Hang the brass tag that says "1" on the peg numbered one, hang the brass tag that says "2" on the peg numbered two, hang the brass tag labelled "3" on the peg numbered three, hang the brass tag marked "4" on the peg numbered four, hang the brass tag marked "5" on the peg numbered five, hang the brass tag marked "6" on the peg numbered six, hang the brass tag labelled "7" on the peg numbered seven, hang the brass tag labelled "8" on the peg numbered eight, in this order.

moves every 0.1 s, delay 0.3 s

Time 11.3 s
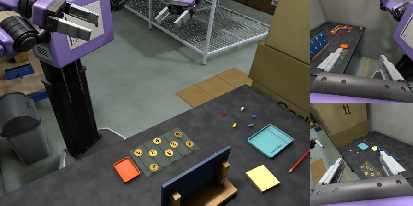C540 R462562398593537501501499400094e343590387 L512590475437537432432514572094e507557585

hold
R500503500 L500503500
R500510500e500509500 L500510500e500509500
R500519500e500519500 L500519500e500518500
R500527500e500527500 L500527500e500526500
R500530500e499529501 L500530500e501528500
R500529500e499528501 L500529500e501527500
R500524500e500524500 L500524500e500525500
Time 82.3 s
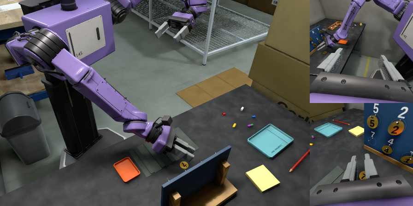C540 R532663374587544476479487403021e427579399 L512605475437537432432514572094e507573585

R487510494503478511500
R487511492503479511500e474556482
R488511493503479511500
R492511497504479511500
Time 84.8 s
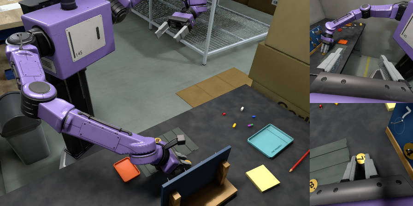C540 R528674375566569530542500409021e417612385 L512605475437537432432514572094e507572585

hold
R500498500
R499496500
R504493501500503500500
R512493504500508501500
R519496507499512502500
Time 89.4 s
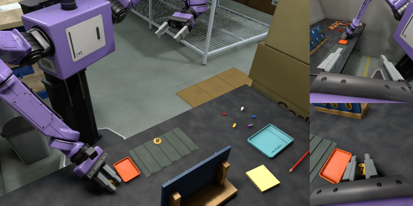C540 R470674354567566467455500410021e387569386 L512605475436537432432514572094e507572585

R481502527504503505500
R480502528504502505500
R480502528503502505500
R481502527503502505500e510485516
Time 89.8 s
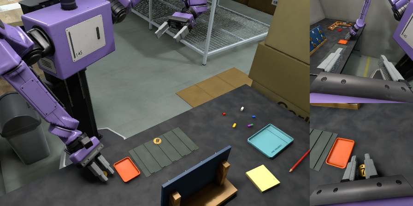C540 R462674362560571463447500415021e393561392 L512605475436537432432514572094e507572585

R483502526503502505500e510486516
R484502524503502504500e508489513
R486502520503502504500e505491510
R489501516
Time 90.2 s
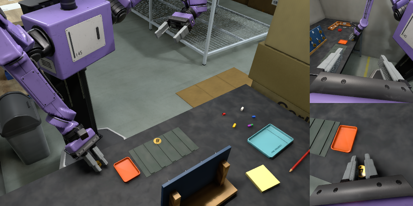C540 R456674371556574463445500417021e395556397 L512605475436537432432514572094e507572585

R491501513502501503500
R493501511
R495501508
R497501506
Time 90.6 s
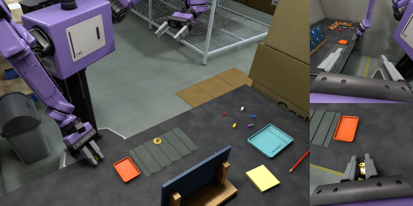C540 R451674378552577463443500418021e397552400 L512605475437537432432514572094e507572585

R498501504
hold
hold
hold
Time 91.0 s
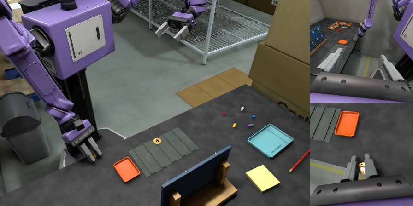C540 R450674380551578464442500418021e397551402 L512605475436537432432514572094e507572585

R499501501
R499501502
hold
R499501502
R500498501
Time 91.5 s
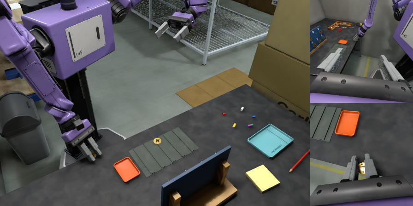C540 R449674381551578464442500418021e397551402 L512605475437537432432514572094e507572585

R500496500500499501504
R501495499499496501500
R501495499497491500500
R500495500494486500500
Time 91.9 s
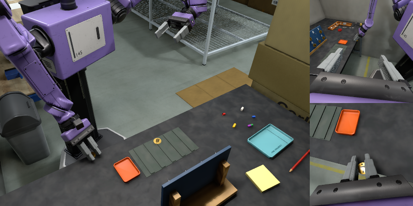C540 R449674382551578464442500418021e397551402 L512605475437537432432514572094e507572585

R500495499492482499500
R499495500490479498500
R499495501490479498500e477506490
R499494502489479497500e478506492
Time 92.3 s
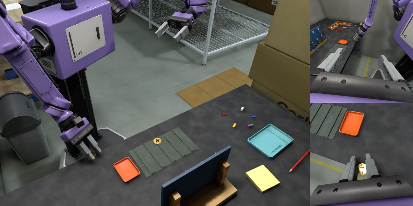C540 R449672381555577467452496412025e393550402 L512605475437537432432514572094e507572585

R499494503489479497500
R499494503488479497500
R498495503488480496500
R497495504487481496500
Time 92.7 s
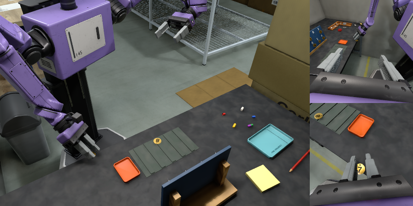C540 R449670382564571472475485404025e386552399 L512605475437537432432514572094e507572585

R497496505486481495500e489506495
R497496506486482495500e504502498
R497496506485482494500e514500499
R496496507485484494500e510503496
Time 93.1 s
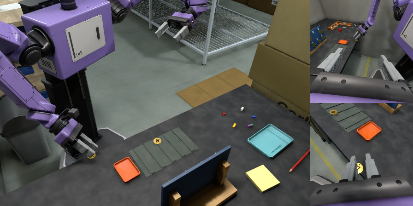C540 R448669383573565479498471404025e378555396 L512605475437537432432514572094e507572585

R495497508484485494500e500508493
R495498509483486493500e491513489
R494499509481487492500
R495500509480489492500
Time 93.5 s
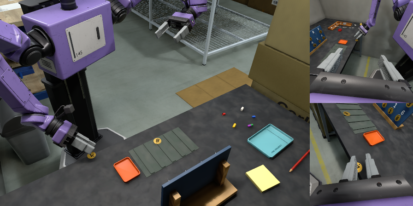C540 R447667385581556484514454412025e380555396 L512605475437537432432514572094e507572585

R495501509480491492500
R495503510479493492500
R494504509479495492500
R495505509478497493500
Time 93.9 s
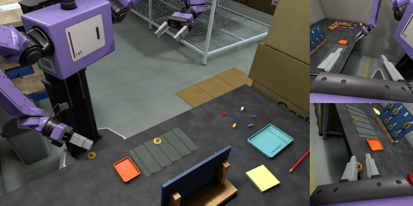C540 R445667388588545485521434428025e376560392 L512605475437537432432514572094e507572585

R495506508478500493500
R496508507477502494500
R497509506477504495500
R497511504477506496500
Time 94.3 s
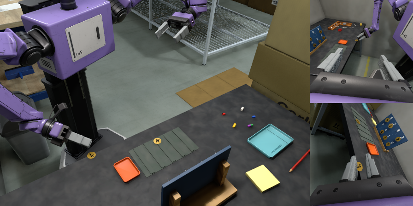C540 R443668391593532480518416449025e369570386 L512605475437537432432514572094e507572585

R498512503478507496500
R498512502479508497500
R499512501481508498500
R500510500485508499500
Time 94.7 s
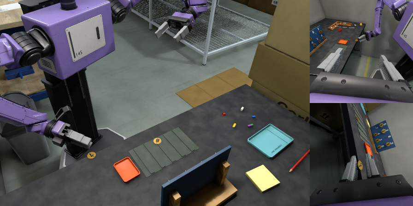C540 R442671393593519468510404473025e358587382 L512605475437537432432514572094e507572585

R500508500489506500500
hold
R500503500
hold
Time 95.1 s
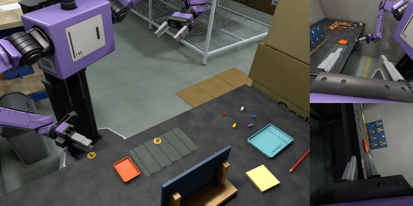C540 R442675394590509456506400493025e346607386 L512605475437537432432514572094e507572585

R500501500500500500500
hold
R500499499500500500496
R502499496
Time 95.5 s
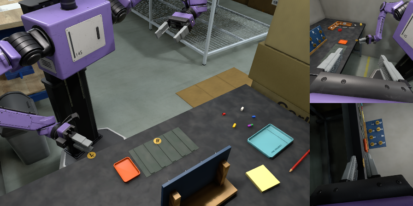C540 R442676394589507454506400497025e343612388 L512605475437537432432514572094e507572585

R504498493500500500496
R506498491
R506499491500500500497
R505499492
R503500494
